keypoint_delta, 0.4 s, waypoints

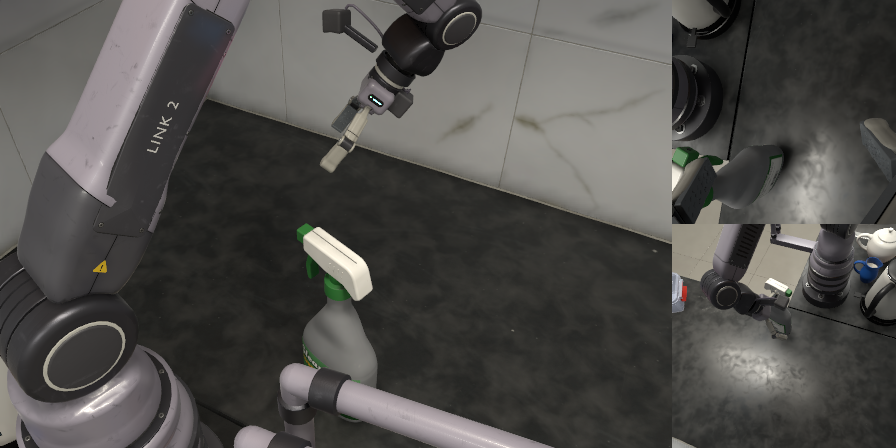R -8 443 614, -58 81 -6, 12 16 98, 92. Camera 1582, 0 68 74, 100 0 0

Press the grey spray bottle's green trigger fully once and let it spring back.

R522516494513475458448475456
